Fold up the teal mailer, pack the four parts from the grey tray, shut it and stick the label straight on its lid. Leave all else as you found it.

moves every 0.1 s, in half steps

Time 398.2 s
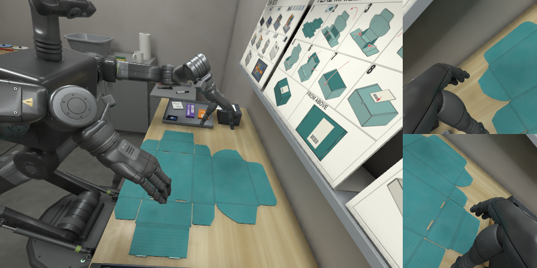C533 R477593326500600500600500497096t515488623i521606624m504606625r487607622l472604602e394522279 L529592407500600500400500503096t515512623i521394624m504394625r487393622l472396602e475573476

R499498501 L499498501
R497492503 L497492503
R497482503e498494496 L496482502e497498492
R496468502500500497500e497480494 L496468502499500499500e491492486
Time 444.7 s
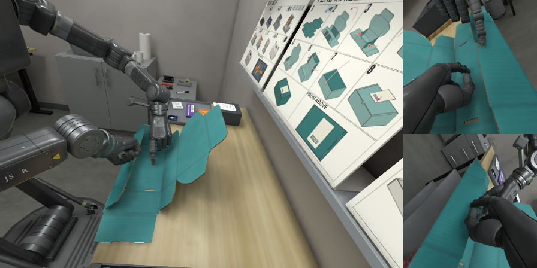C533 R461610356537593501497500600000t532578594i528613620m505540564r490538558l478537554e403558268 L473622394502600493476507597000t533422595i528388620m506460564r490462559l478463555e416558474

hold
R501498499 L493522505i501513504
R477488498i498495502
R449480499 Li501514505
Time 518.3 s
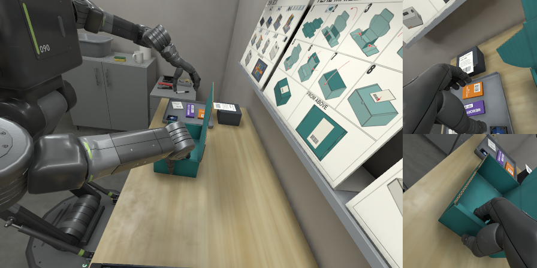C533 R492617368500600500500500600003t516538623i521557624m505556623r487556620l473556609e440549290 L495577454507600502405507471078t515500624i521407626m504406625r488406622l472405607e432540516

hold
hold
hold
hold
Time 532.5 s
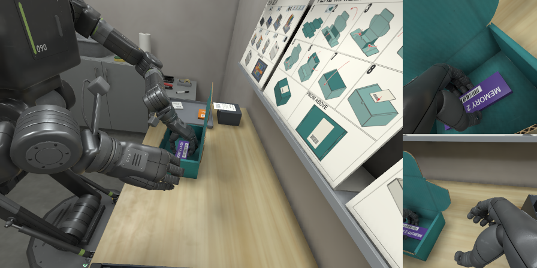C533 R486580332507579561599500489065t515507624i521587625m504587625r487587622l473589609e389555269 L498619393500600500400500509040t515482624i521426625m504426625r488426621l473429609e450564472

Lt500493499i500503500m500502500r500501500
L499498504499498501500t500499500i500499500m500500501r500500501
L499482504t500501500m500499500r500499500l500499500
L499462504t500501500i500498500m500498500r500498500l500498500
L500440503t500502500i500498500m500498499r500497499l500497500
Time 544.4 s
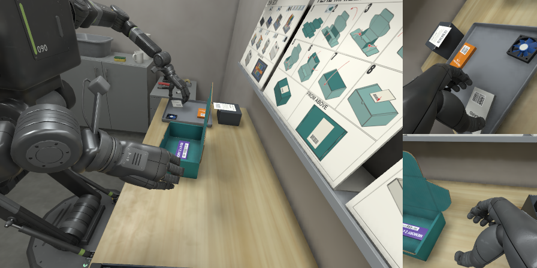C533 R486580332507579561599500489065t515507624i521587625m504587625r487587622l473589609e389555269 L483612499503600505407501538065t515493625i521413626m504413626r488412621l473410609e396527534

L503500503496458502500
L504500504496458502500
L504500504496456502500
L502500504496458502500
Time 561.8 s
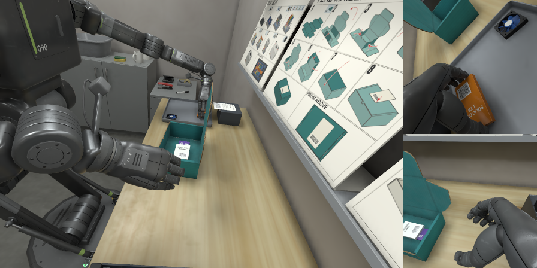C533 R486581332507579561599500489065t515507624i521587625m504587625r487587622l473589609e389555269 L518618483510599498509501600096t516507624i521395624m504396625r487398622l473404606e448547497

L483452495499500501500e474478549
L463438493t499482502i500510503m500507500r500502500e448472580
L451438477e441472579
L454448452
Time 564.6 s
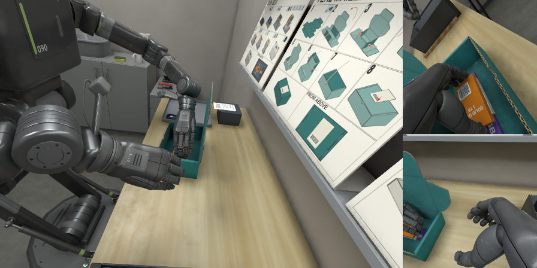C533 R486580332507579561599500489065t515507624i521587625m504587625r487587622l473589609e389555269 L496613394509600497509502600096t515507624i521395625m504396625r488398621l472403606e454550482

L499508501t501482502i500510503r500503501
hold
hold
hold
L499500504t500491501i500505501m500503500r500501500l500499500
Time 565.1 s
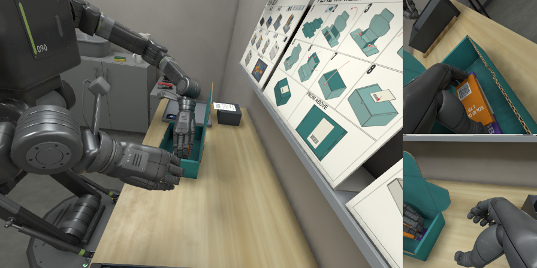C533 R486581332507579561599500489065t515507624i521587625m504587625r487587622l473589609e389555269 L496614394510599497509502600096t515507624i521395625m504397625r488398622l472403606e454551482

L497498506501500499500t499500500i500499500m500500501r500500499l500499500
L497484506t500501500m500499500r500499500
L499464504t500502500i500499500m500499500r500498500l500499499
L501434501t500501500m500498500r500497501l500498499e510464512
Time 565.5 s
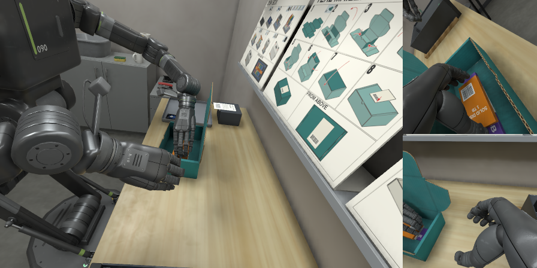C533 R486581332507579561599500489065t515507624i521587625m504587625r487587622l473589609e389555269 L496610395510599498509501600096t515509623i521395624m504395625r488396621l473404606e454550483

L497416506t500502500m500499500r500499500l500496498e511456518
L490422529t500501500i500501500m500501500r500501500l499494497e499460537
L484446556i500503501m500503500e481472556
L481472580m500502500e468482568
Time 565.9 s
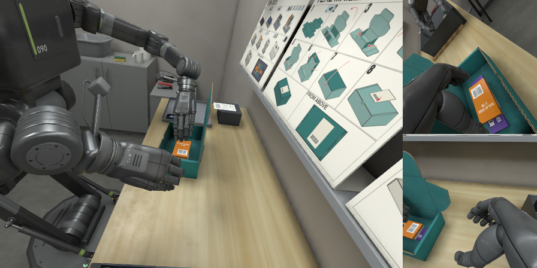C533 R486581332507579561599500489065t515507624i521587625m504587625r487587622l473589609e390555269 L495597402511599498509501600096t515510623i521396625m504396626r488396621l472399604e454542490

L478490592t500499501e458490573
L479500597e452494573
L479502597e448496569
L479498594e446492565
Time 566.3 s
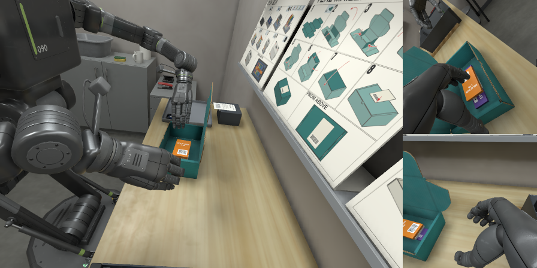C533 R486580332507579561599500489065t515507624i521587625m504587625r487587622l473589609e389555269 L491596421511599498509501600096t515510624i521397625m504396626r488396621l472399604e445541504

L479500594e445490560
L480502596e444486558
L479502594
L476508592500498503500
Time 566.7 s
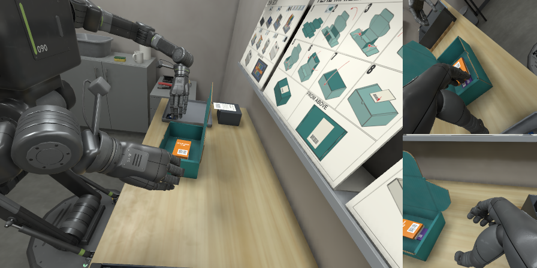C533 R486581332507579561599500489065t515507624i521587625m504587625r487587622l473589609e389555269 L486597439511599498509501600096t515509624i521397625m504396626r488396621l472399604e434538516

L474518587500496503500
L474524585501494501500
L474526585501494501500
L474524585501494501500
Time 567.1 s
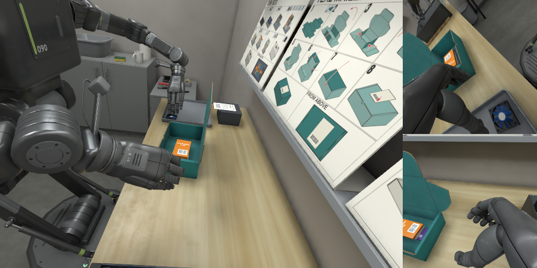C533 R486580332507579561599500489065t515507624i521587625m504587625r487587622l473589609e389555269 L481601456510600498505501600096t515509624i521397625m504396626r488396621l472399604e422537524

L475528583501494501500
L480552566
L484574547e486510503
L491560524
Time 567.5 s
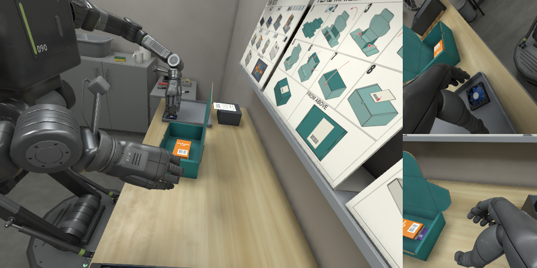C533 R486580332507579561599500489065t515507624i521587625m504587625r487587622l473589609e389555269 L477613468509600499503501600096t515509624i521397625m504396626r488396621l472399604e415537527

L498524509
hold
hold
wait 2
L506506497500498500500
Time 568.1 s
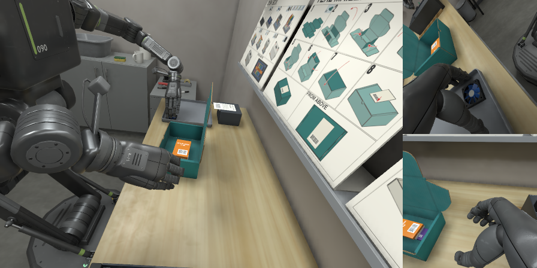C533 R486580332507579561599500489065t515507624i521587625m504587625r487587622l473589609e389555269 L477614469509600499503501600096t515509624i521397625m504396626r488396621l472399604e415537527

L510512495
L507516495
L501514499
L500514500
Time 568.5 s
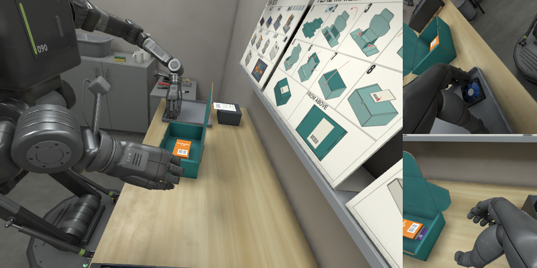C533 R486580332507579561599500489065t515507624i521587625m504587625r487587622l473589609e389555269 L478617468509600499502501600096t515509624i521397625m504397626r488396621l472399604e416539526

L500512500
L500508500
hold
hold
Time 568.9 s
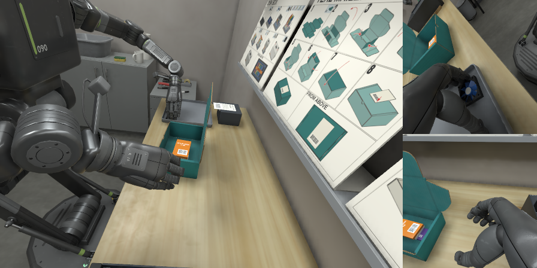C533 R486580332507579561599500489065t515507624i521587625m504587625r487587622l473589609e389555269 L478618468509600499502501600096t515509624i521397625m504397626r488396621l472399604e416540526

Lt500497501i500504501m500502500r500503500l500503501
Lt500491501i500510501m500507500r500509500l500507503
Lt500488501i500512500m500511500r500513500l500511504
Li500510499m500511500r500513500l500512503
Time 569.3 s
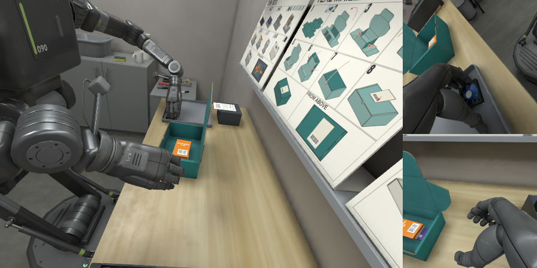C533 R486580332507579561599500489065t515507624i521587625m504587625r487587622l473589609e389555269 L478619468509600499502501600078t515500625i521408626m504406626r488407621l473412609e416540526

Li500509500m500511500r500512500l499512501
L500500500i500511500m500512500r500512500l499507499
L500500500499500501500t500510498i500512500m500512500r500512500
Lt500512499i500511500m500512500r500512500l500505499
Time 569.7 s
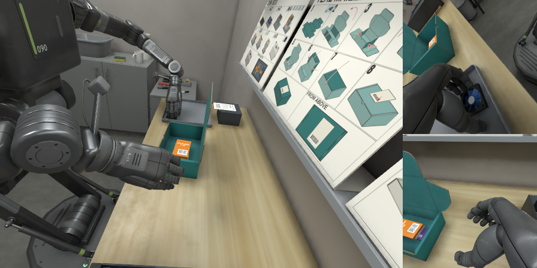C533 R486580332507579561599500489065t515507624i521587625m504587625r487587622l473589609e389555269 L478618468509600499502501600067t515502625i521421626m504420626r488422621l473422609e416540526

Lt500506500i500503500m500504500r500503500l500500499
Lt500489500i500499499m500498499l500499500
Lt500482501i500501499m500497499
Lt500481500i500503499m500500499
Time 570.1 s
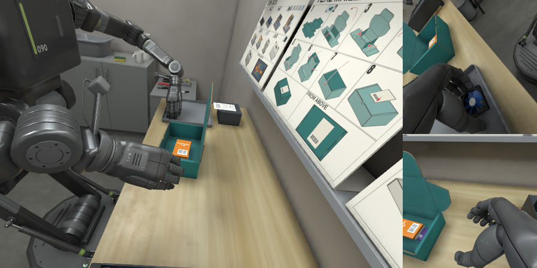C533 R486580332507579561599500489065t515507624i521587625m504587625r487587622l473589609e389555269 L478618468509600499502501600058t515495625i521423625m504421625r488424621l472421609e416540526

Lt501486500i500504500m500503500r500501500l500501500
Lt501489499i500505500m500504500r500503500l500503500
Lt501489499i500507500m500507500r500507500l500507500
L499502499500500500500t501488498i500510499m500508499r500508500l500508500
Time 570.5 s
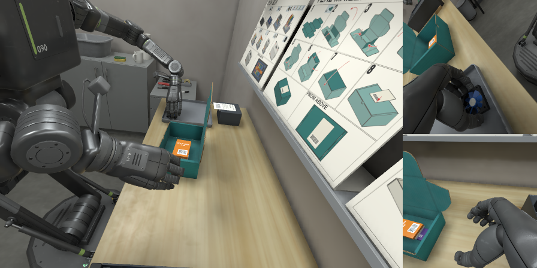C533 R486580332507579561599500489065t515507624i521587625m504587625r487587622l473589609e389555269 L479618468509600499502501600046t515487625i521426625m504426625r488428622l472426609e416540526

Lt501488498i500511499m500508499r500507500l500508500
Lt501486498m500507499r500501500
Lt500485498r500501500
Lt500484498
L501494501t500485498
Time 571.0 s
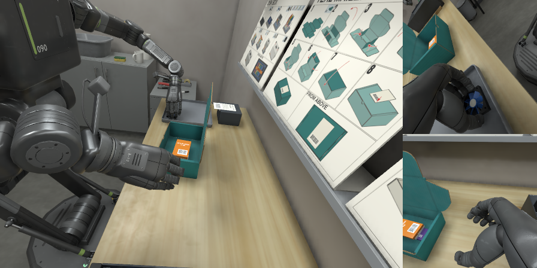C533 R486580332507579561599500489065t515507624i521587625m504587625r487587622l473589609e389555269 L478618468509600499502501600045t515488624i521428625m504428625r488431622l473432609e416540526

L500480500
L504460496500492500500
L511438485500478500500r500502499
L516434474500468500500
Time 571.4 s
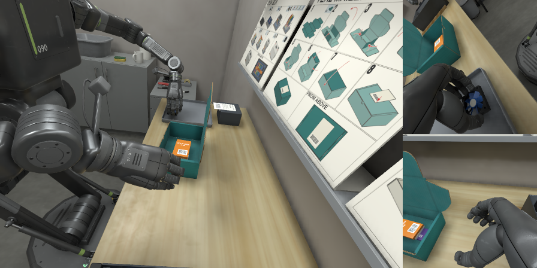C533 R486580332507579561599500489065t515507624i521587625m504587625r487587622l473589609e389555269 L479612467509600499496501600045t515488624i521428626m504428626r488432622l473433609e415537527

L515446465500466500500
L512462460500470500500
L512466460500472500500
L514466458500472500500
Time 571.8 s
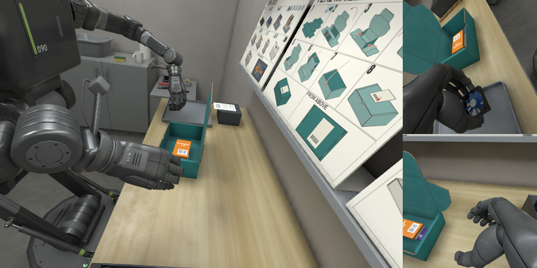C533 R486580332507579561599500489065t515507624i521587625m504587625r487587622l473589609e389555269 L482603460508600502475501597045t515488624i521428626m504428625r488432621l473433609e415535528

L514466461500470500500
L514472456500470500500
L515480448499468499500e528498487
L514488440499468499500
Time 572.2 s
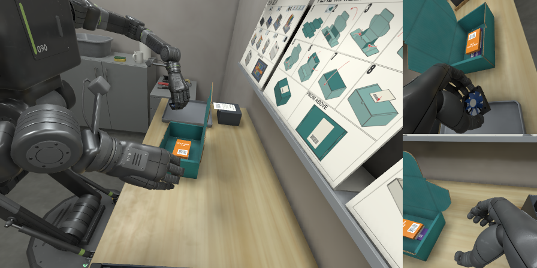C533 R486580332507579561599500489065t515507624i521587625m504587625r487587622l473589609e389555269 L485598451508600503456501590045t515488624i521428626m504428625r488432621l473433609e419534526

L514490437500468500500
L514490437500468500500t499485499
L517488440500468500500
L516490438500466500500
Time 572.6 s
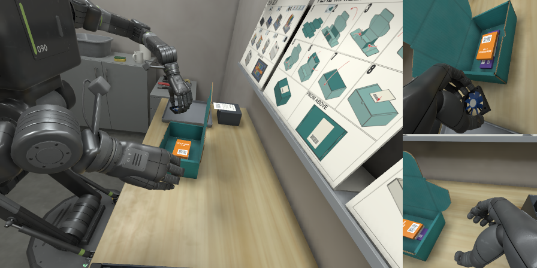C533 R486580332507579561599500489065t515507624i521587625m504587625r487587622l473589609e389555269 L488596439507600505437501578045t515488624i521428626m504428625r488432621l473433609e428537521

L516490438500466500500
L516492436499466499500
L516496433499466499500
L514500429500464500500
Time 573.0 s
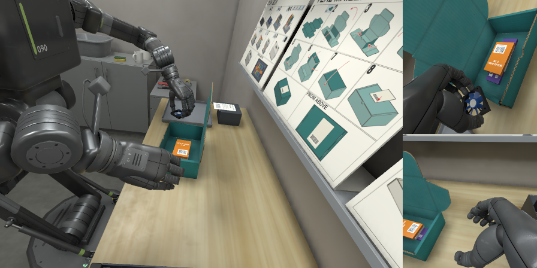C533 R486580332507579561599500489065t515507624i521587625m504587625r487587622l473589609e389555269 L491594426506600506421501561045t514488625i521428626m504428625r488432621l472433609e438544511

L512502427500464500500
L512500427500464500500e554526417
L513500430500464500500
L514500429500464500500r500500501
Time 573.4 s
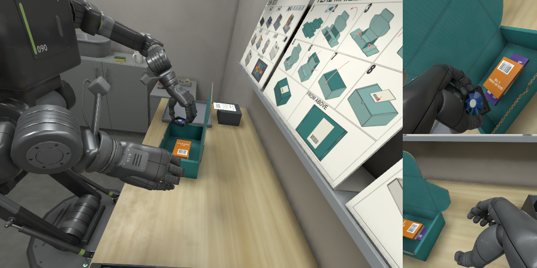C533 R486580332507579561599500489065t515507624i521587625m504587625r487587622l473589609e389555269 L494595411504600507408501540045t514488625i521428626m504428625r488432621l473433609e448550495

L513502430500464500500
L515510430501464499500
L518526433501462499500t501485498r500502499
L519548447500468500500e512526416
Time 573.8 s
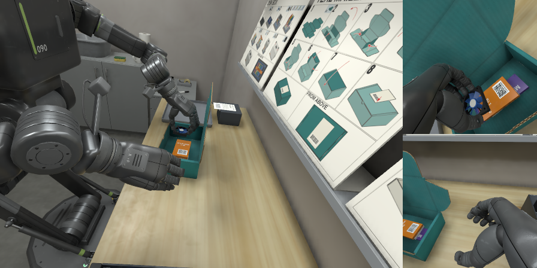C533 R486581332507579561599500489065t515507624i521587625m504587625r487587622l473589609e389555269 L497598397502600509401500516045t514488625i521428626m504428626r488432622l473433609e455555475

L512566473e498526452
L507562495
L502540504
L500518503499500499500
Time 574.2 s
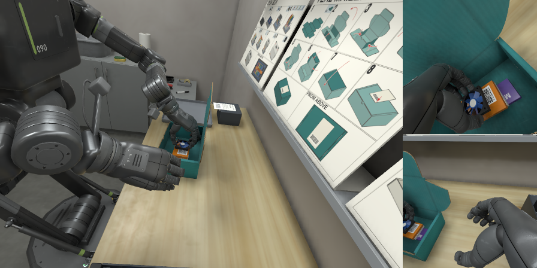C533 R486581332507579561599500489065t515507624i521587625m504587625r487587622l473589609e390555269 L499609393501600508400500508045t514488624i521428626m504428626r487432621l473433609e454559469

L499510501
L497508500
hold
Li499509498m501506498r500501500
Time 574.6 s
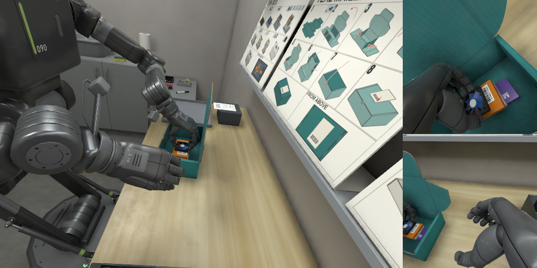C533 R486581332507579561599500489065t515507624i521587625m504587625r487587622l473589609e389555269 L499610393501600508400501508045t515488624i521428626m504428626r487432621l473433609e453560469

hold
L499500501500500500500
Lt501489500i500507499m500504499r500501500
L499502501t500496500i500502500m500501500r500500501
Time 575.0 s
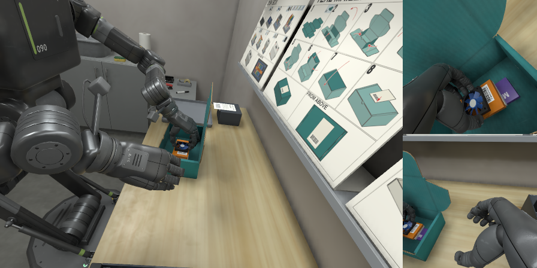C533 R486581332507579561599500489065t515507624i521587625m504587625r487587622l473589609e389555269 L499610393502600509400501508045t515488624i520428625m504428625r487432621l473433609e453560469

L497498503500500500500t500501500i500499500m500499500r500499500l500499500
L497482503i500498500m500498500r500498500l500498500
L496460504t500501500i500498500m500498500r500497500l500497500
L492432509490500502500t500502500i500498500m500498500r500497500l500497500
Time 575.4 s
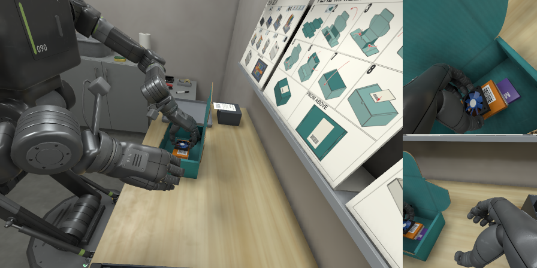C533 R486581332507579561599500489065t515507624i521587625m504587625r487587622l473589609e389555269 L499609394502600509400501508049t514490624i520426626m504426626r487431621l473431609e454559469

L488414510483500504500t501493500i501500500m500499500r500495500l500492500e507472536
L490402507485500502500t501492500e514464523
L493394496m500501500e523456502
L495390490t500496500i500502500l500499500
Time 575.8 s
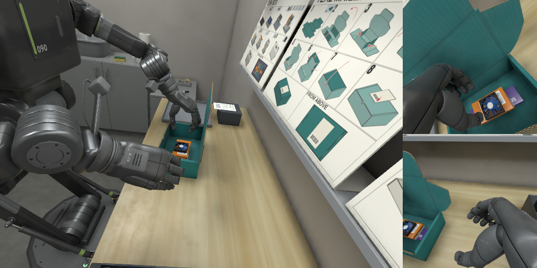C533 R486580332507579561599500489065t515507624i521587625m504587625r487587622l473589609e390555269 L497589394500600500400500508043t515484625i521426626m504425626r487426621l473423609e456553474

L495396487t500497500i499500500
L497434494
Li500499500
L499496504
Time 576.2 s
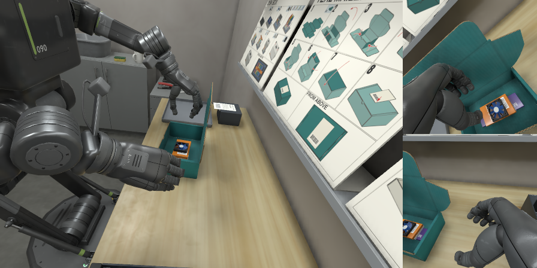C533 R486581332507579561599500489065t515507624i521587625m504587625r487587622l473589609e389555269 L496576392500600500400500508040t516481625i521426626m504426626r487425621l473423609e460547471

hold
L499498501
hold
hold
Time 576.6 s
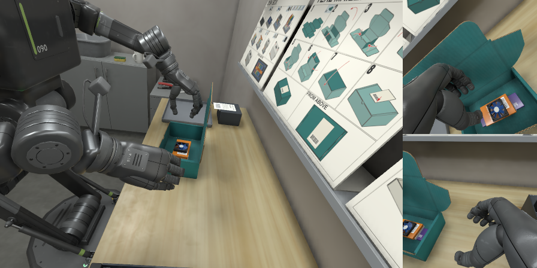C533 R486581332507579561599500489065t515507624i521587625m504587625r487587622l473589609e390555269 L496575392500600500400500508040t516481625i521426626m504426626r487425621l473423609e460547471

L497498503
hold
hold
hold
B499501499
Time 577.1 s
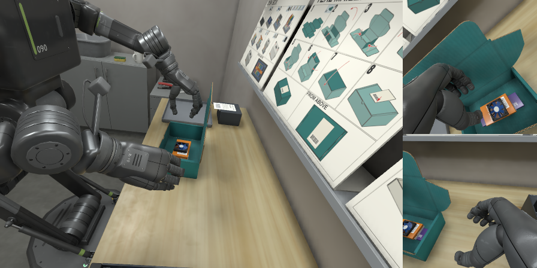C533 R486581332507579561599500489065t515507624i521587625m504587625r487587622l473589609e389555269 L496575392500600500400500508040t516481625i521426626m504426626r487425621l473423609e460547471

B493506490
B484514477
B478519469
B481516474
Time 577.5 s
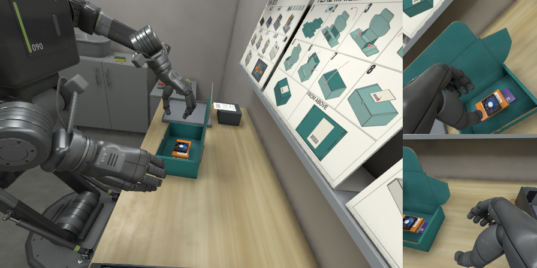C533 R475580331511579561599500483065t515507624i521587625m504587625r487587622l473589609e377555273 L489575391500600500401500515040t516481625i521426626m504426626r487425621l473423609e458547472

hold
hold
hold
hold
